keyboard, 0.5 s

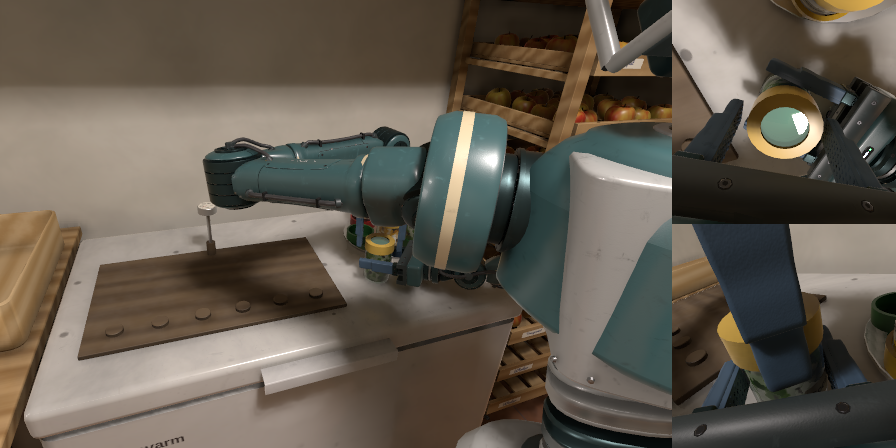R 95 458 755, -92 11 38, 38 0 92, 56. L 112 419 748, 1 100 0, 98 -1 -20, 73. Base. Camera 506, 2 45 89, 100 -5 0

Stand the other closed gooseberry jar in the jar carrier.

R> x7 L> k1 q50
